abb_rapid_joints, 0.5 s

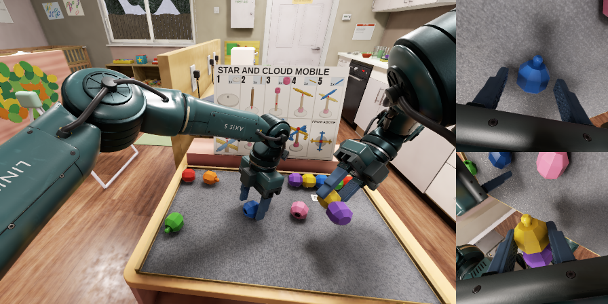R joints 123 -14 146 81 60 103 -55, 453 -174 124, -39 62 -67, 12 -69 -71, 40. L joints 108 -4 -122 65 -58 80 3, 491 -12 45, -10 14 -99, -82 -57 0, 64. Torso joints 284. Base. Camera 119 10 434, 85 9 -53, 11 -99 0
T_ROB_R: MoveAbsJ [123.1,-14.3,146.3,80.7,59.5,102.9,-54.8], vmax, fine, tool0;
T_ROB_R: g_MoveTo 39.8;
T_ROB_L: MoveAbsJ [107.8,-3.8,-121.9,65.5,-57.8,79.6,2.8], vmax, fine, tool0;
T_ROB_L: g_MoveTo 64.4;
Set_torso [284.1];
Set_base [0.0,0.0,0.0];

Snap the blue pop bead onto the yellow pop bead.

T_ROB_R: g_MoveTo 26.3;
T_ROB_L: MoveAbsJ [106.5,-4.0,-122.5,65.3,-58.5,78.5,3.1], vmax, fine, tool0;
Set_base [-0.2,-0.1,0.0];
